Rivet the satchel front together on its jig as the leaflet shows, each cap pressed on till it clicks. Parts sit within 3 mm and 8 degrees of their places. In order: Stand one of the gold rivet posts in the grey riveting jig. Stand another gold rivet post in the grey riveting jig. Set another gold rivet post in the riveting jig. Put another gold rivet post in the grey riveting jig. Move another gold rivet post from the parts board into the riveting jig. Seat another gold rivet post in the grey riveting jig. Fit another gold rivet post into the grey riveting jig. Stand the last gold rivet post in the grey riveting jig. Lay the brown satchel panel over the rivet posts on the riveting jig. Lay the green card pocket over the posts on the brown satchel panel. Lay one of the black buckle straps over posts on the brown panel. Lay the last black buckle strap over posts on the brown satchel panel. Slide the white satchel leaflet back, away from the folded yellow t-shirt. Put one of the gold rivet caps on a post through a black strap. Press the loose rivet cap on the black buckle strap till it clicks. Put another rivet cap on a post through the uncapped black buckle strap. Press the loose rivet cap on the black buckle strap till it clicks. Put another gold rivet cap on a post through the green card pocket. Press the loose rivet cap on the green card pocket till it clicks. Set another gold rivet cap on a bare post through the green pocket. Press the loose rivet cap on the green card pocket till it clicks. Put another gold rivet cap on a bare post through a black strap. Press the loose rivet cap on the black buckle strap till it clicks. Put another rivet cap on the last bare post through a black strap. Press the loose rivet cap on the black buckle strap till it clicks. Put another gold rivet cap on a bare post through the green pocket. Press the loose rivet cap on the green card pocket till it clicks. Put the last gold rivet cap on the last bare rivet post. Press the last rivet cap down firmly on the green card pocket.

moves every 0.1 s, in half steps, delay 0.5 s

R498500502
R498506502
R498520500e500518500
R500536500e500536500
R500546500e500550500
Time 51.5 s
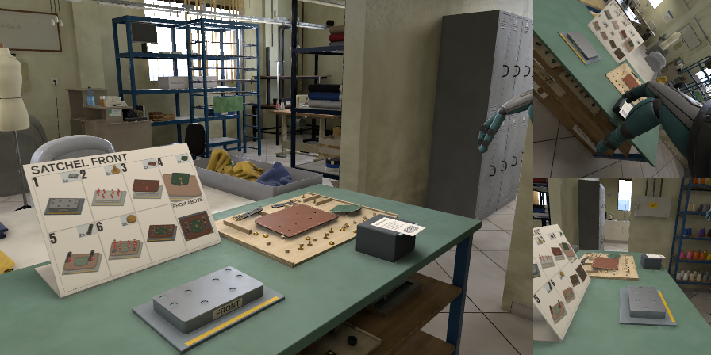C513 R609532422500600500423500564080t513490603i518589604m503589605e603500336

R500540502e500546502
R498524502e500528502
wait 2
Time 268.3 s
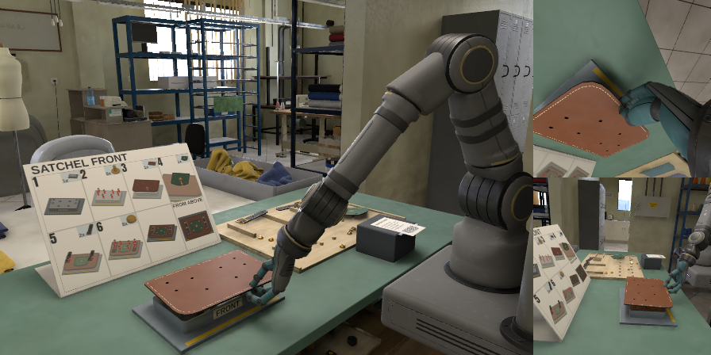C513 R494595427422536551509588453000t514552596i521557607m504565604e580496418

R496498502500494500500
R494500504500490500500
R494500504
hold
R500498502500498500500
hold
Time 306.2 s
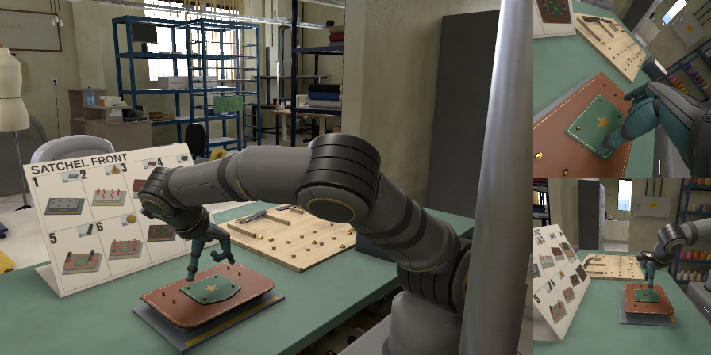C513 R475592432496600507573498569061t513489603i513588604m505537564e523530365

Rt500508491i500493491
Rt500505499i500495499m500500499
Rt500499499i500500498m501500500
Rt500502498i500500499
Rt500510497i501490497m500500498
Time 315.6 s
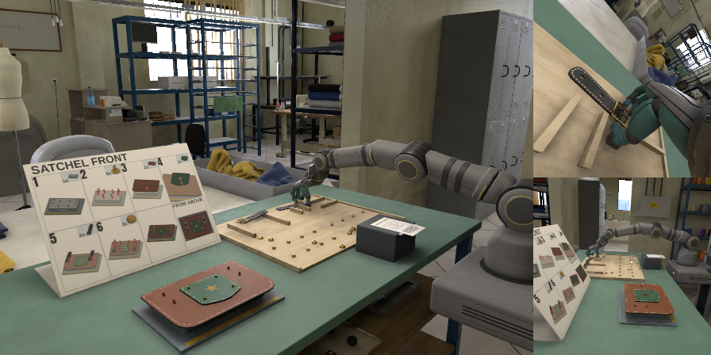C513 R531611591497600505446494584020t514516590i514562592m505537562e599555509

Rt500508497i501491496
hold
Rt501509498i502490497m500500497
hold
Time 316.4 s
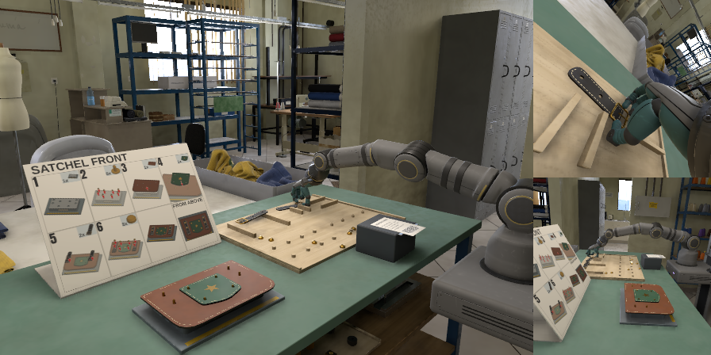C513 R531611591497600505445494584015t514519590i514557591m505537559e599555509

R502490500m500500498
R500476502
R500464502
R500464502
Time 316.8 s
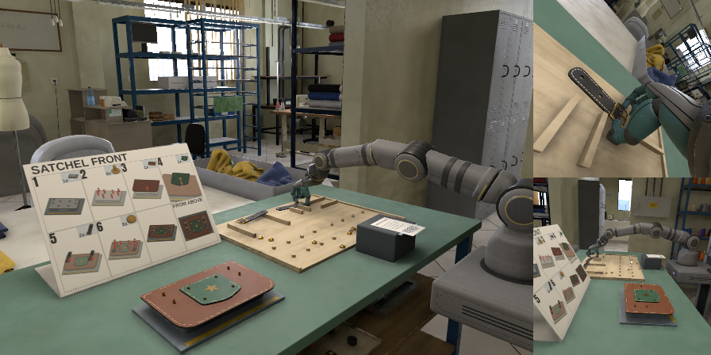C513 R531611591497600505445494584015t514520590i514558592m505537555e599555509

R502470500
R502482500
hold
hold
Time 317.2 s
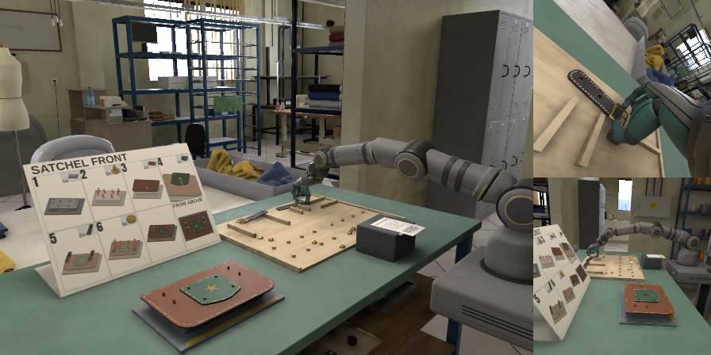C513 R531609591497600505445494584015t514520591i514557592m505537553e599554509

hold
R502470498
R503442492
R498422478500508502500
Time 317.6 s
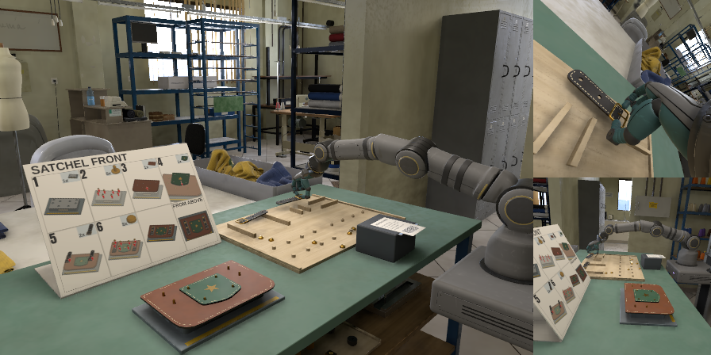C513 R531604591497600505446494584015t514520591i514557592m505537553e600553509

R489426463498518500500
R478444441498528500500
R472468424496536500500
R473486410498542502500
R479494401498544502500
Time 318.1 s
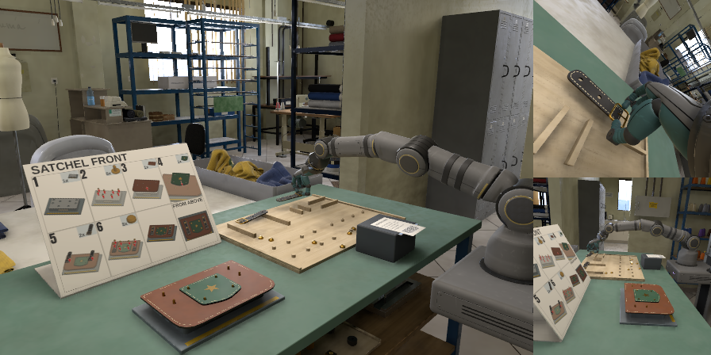C513 R531600591497600505445494584015t514520591i514557592m505537553e600551508

R489496397498544500500e471478406
R494498392496544500500
R500498388498544500500
R506500385498544502500
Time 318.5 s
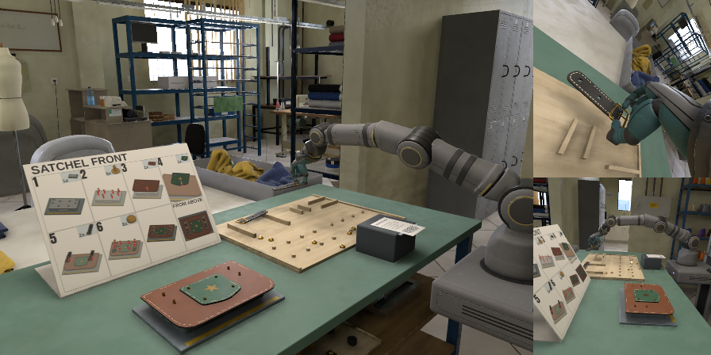C513 R528589582498600505458495591015t514520591i514557592m505537553e597544500

R514500383498544502500
R518500382498544502500
R524500380498544500500
R527500380498542500500
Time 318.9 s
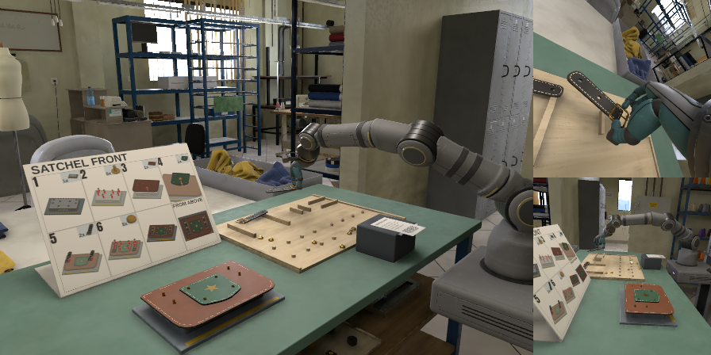C513 R525589563497600504484496599015t514519591i514557592m505537553e592540484

R533500379496542500500
R535500379496542500500
R539502379498542500500
R542500381498540500500
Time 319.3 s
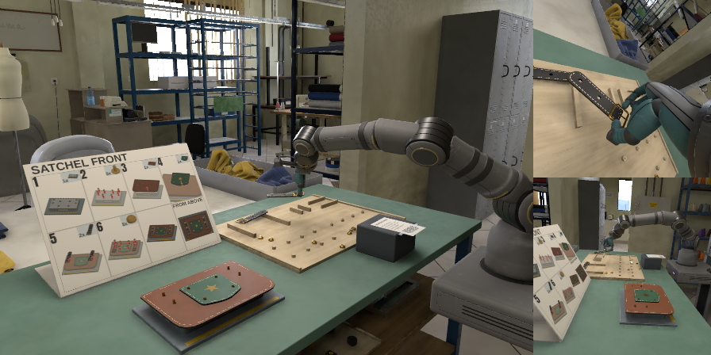C513 R527589542496600504511497599015t514519591i514557592m505537553e591536468

R546500382498540502500e530492438
R548500386498538502500
R545502397498536500500
R538502413498530500500
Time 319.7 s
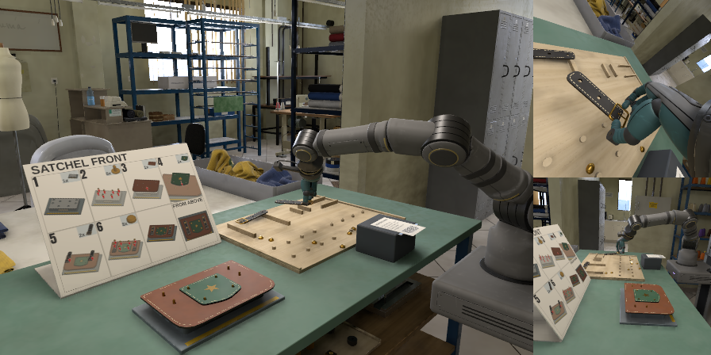C513 R532589521496600504537498593015t514519591i514557592m505537553e594534455

R524500446498520498500
R512500475
hold
hold
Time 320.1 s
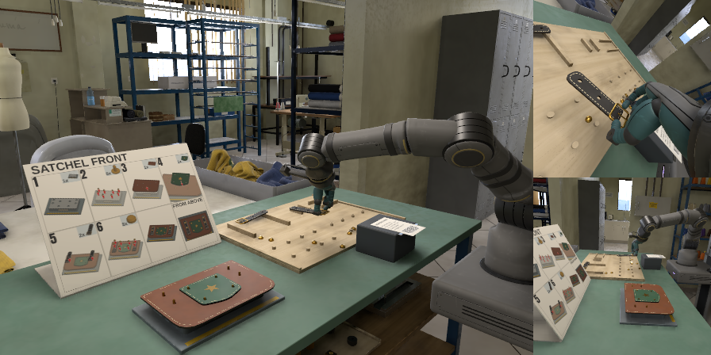C513 R540589500495600505559499581015t514519591i514557592m505537553e600532443

hold
hold
hold
hold
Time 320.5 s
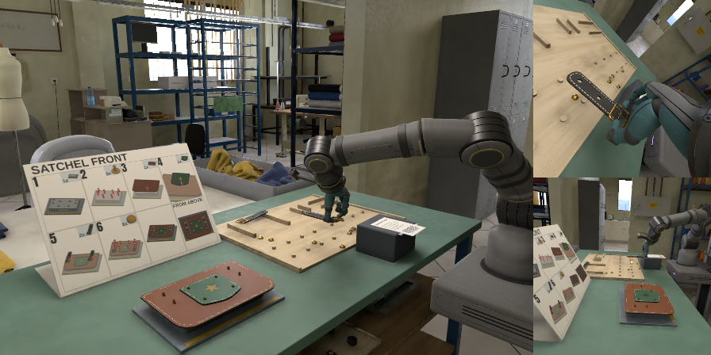C513 R545589488495600505570500572015t514519591i514557592m505537553e604531439

R500500502
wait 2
B500503500
B500511500
B500524500
B500537500
B500548500
B500556500
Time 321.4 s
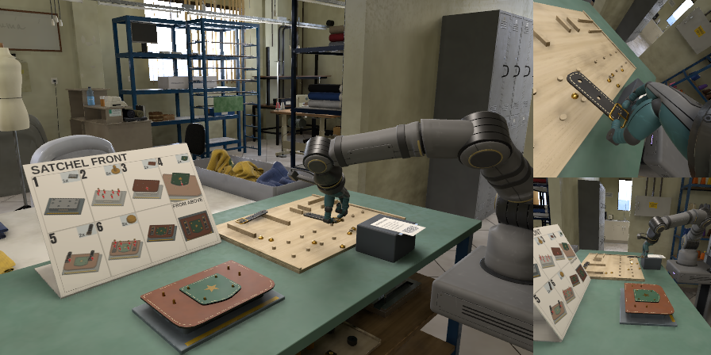C513 R545589488496600505569500572015t514519591i514557592m505537553e603531439

B500562500
B500566500
B500568500
B500566500
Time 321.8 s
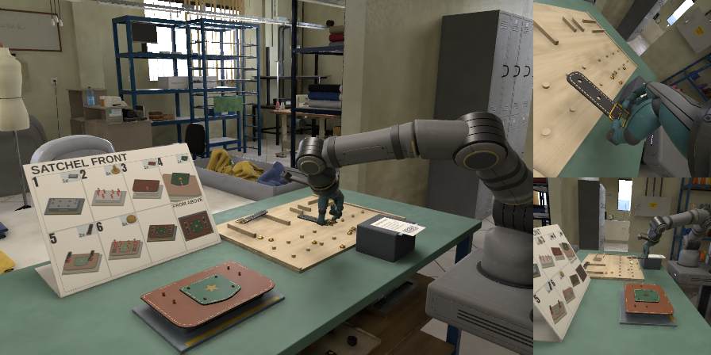C513 R539589482496600504569500572015t514519591i514557592m505537553e597531433

B500562500
B500554500
B500545500
B500534500
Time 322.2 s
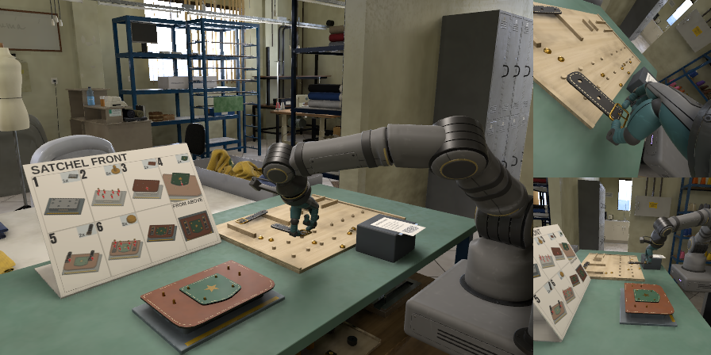C513 R520589465496600505569500572015t514519591i514557592m505537553e579531416

B500522500
hold
hold
hold
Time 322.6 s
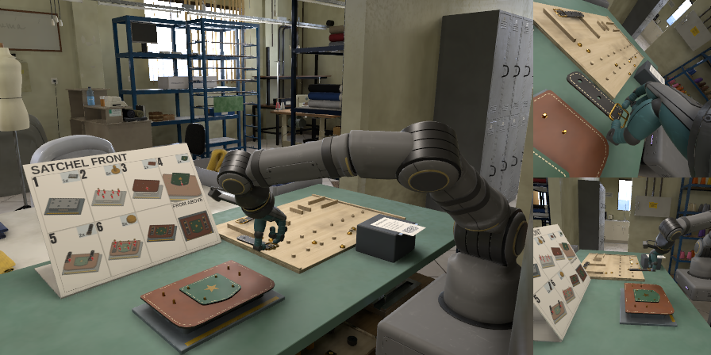C513 R502589447496600505569499572015t514519591i514557592m505537553e561531398

hold
R498506500
R500540500
R500572500t499508497m500501499
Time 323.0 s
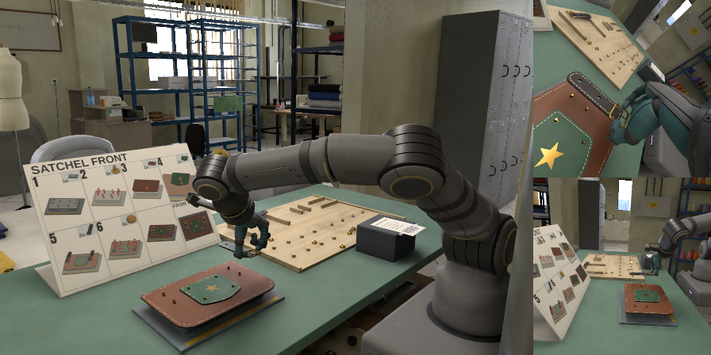C513 R494589440496600505569499572015t514519591i514557592m505537553e554531391

R502568500
hold
R502508502500500502500
hold
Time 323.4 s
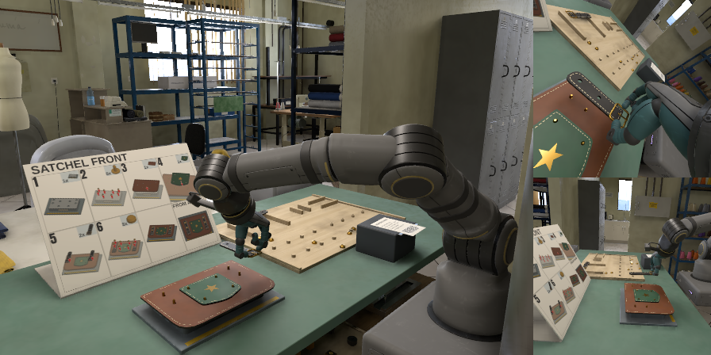C513 R495589440496600505569500572015t514519591i514557592m505537553e554531391

hold
hold
hold
R500502504500502502500
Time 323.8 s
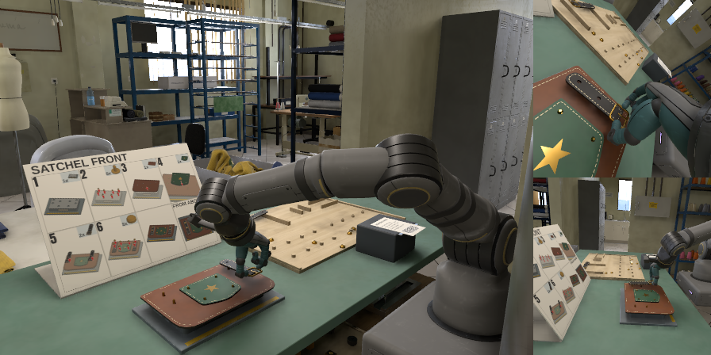C513 R495599440496600505570499572015t514519591i514557592m505538552e552534390

R500508504502504504500
R500512506502506504500
R500512504502506504500
R500510504502504504500
R500506502
R500504502
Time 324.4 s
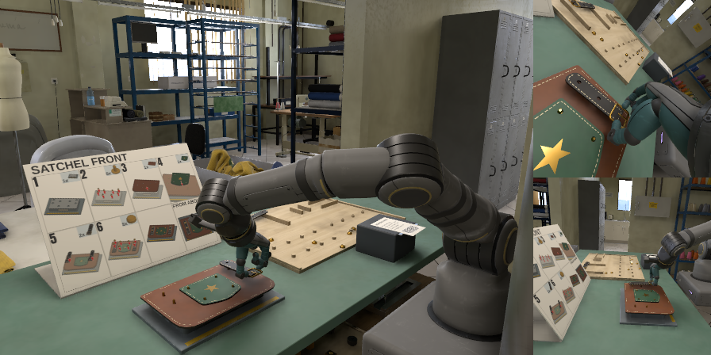C513 R495600440495600505570500572015t514519591i514557592m505538552e552534390

R498502504
R498502502
R498502498
R502502498
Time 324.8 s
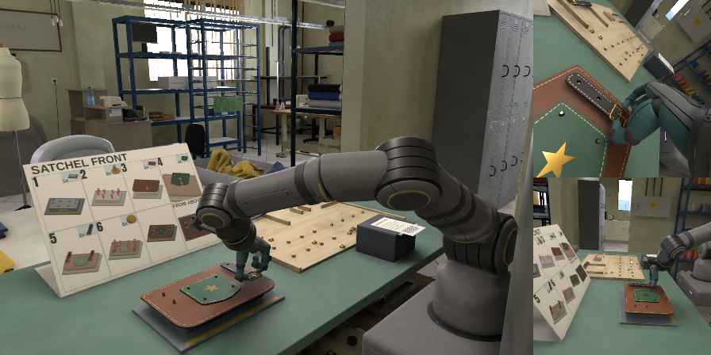C513 R495602440493600507572500569015t513519591i514557592m505538552e551535389

R504502498
R506502502
R506500504
R502500506
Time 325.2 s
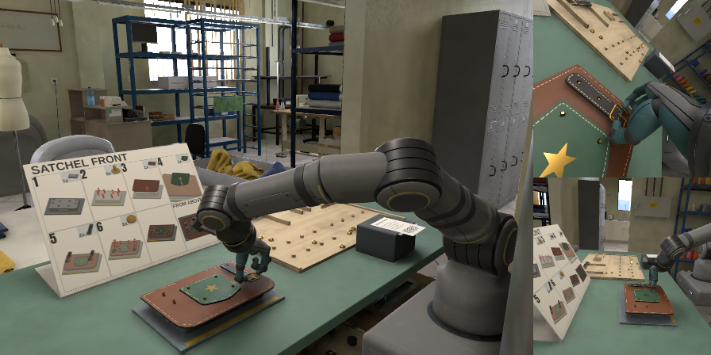C513 R494603441492599507572501569015t513519591i514557592m505538552e551535389

R500500506
R496502504
R496502502
R498502500
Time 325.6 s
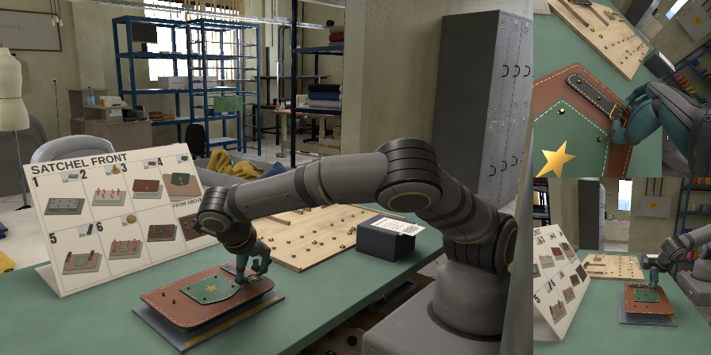C513 R495603440492599507572501569015t513519591i514557592m505538552e552535389

R500502500
R502502500
hold
R502500502
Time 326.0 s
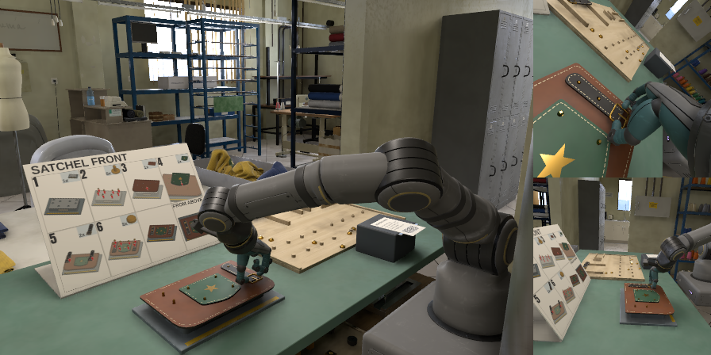C513 R495603441492599507572501569015t513519591i514557592m505538552e551535389

hold
hold
Rt500504498i501495498
Rt500501500i500499500
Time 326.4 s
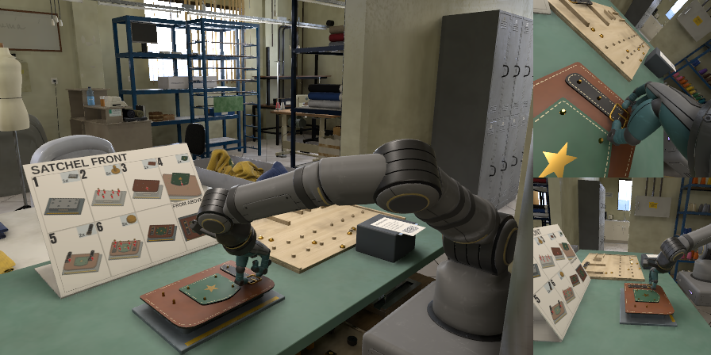C513 R494604440492599507572501569015t513519591i514557592m505538552e551536389

Rt500499500i500501500
Rt500498500i500502500
Rt500497500i500502500
Rt499496500i499503500
Rt499495500i499503500
Rt500498500i500503500m500499502
Rt501500500m500499505
Rt501502499m500500506
R500494502m500500505
